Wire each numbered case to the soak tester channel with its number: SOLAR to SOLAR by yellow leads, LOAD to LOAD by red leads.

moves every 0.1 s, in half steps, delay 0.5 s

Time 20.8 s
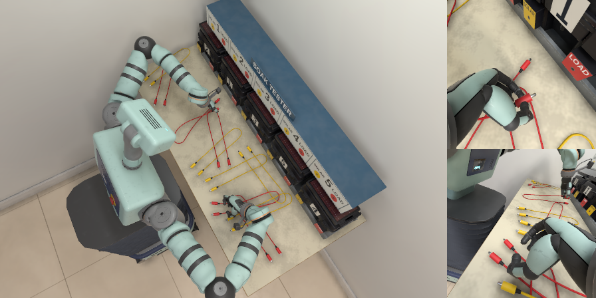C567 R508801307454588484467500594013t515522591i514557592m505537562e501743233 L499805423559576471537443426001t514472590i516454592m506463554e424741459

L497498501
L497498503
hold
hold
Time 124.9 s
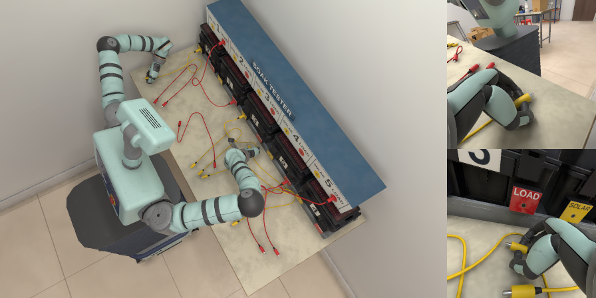C567 R538819380495587548599500511002t515528590i516547590m506537555e525735298 L408819475443582495491499600002t515473589i516454591m505462557e384747464

R486472487503506503500 L509468493500506496500t503482490i504519486m500500498
R472460475504512506500e488472486 L517452486500514489500t503486493i503515489m500500498
R469458465508526512500e488470482 L523448482500526480500t503490495i503512492
R473462462511540520500t501512494i502489494e492480479 L528454481499538471500t503491496i502511493
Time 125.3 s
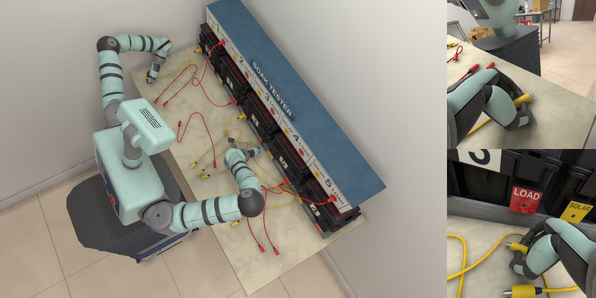C567 R538819380495587548599500511002t515527590i516547591m506538553e525735298 L408819475443582495491499600002t514472589i516454591m505462555e384747464

R480470461511548524500t502515492i503486492e494484478 L529458482499544467500
R484474461510548526500t502517491i503484490 L534460482499546467500t502489495i503512492
R488476458510548528500t502519489i503483488 L537460481498546469500t502487493i503514490
R490480457509550530500t503521486i504481486 L537460479499546471500t503484491i504516488
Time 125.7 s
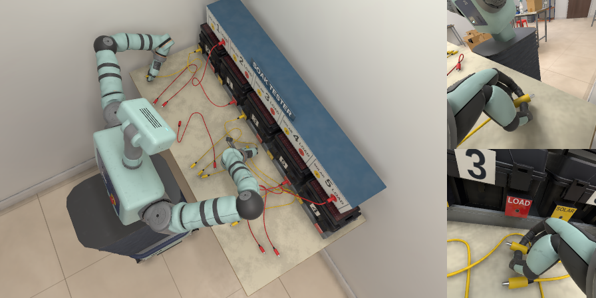C567 R534812376495586551600503504002t515527590i516548591m506538553e524731295 L412812473448585500499500600002t513472590i516454592m505462553e381745463

R495484456507550529500t503522485i505481485 L542458479501544472500t503482490i504518486
R499488458504548530500t503524485i505479485 L544458478501544472500t504480488i505519484
R505492463504548532500 L546460479500546474500t504478487i505521482
R510496467503548534500t503522486i505480486 L548460479502546475500
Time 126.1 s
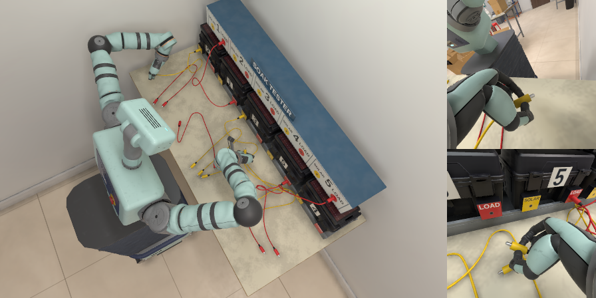C567 R530806368499581559593522471002t515528590i516547591m506538553e522727289 L420803470473595513532496595003t514473590i516454592m505462552e377743461

R516500474501544533500t503519489i504482489m500501499 L551460478502546475500
R519504482501538529500t502514492i503486492m500501498 L552462477503546477500
R524510491500526520500t501511494i502489494 L553462477503544477500e526480500
R529514499500514511500m500499500 L553462477503546477500e527478499
